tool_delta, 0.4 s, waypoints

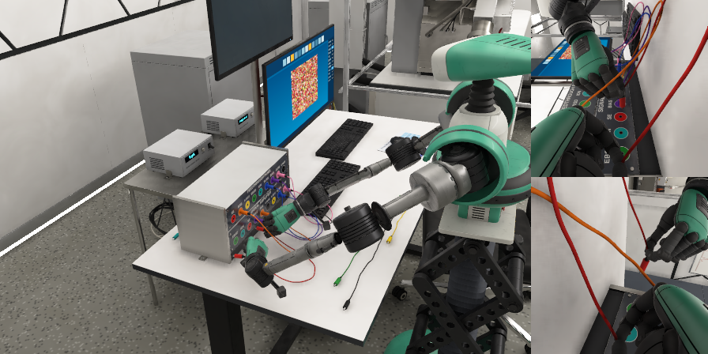R -57 973 1392, -72 57 40, -50 -2 -87, 0, tips 17 39 107, 19 51 108, 6 45 63, -10 43 56, -22 42 51. L -122 965 1245, -59 57 57, -51 28 -81, 0, tips 18 -40 107, 19 -52 109, 7 -45 63, -10 -43 56, -22 -42 51. Base. Camera 1031, -3 48 88, 100 6 0

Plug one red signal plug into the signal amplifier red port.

R495505503t501509495i502491494m500500500r500500500l500500500 L500500500t501491495i502509495m500500501r500500500l500500500
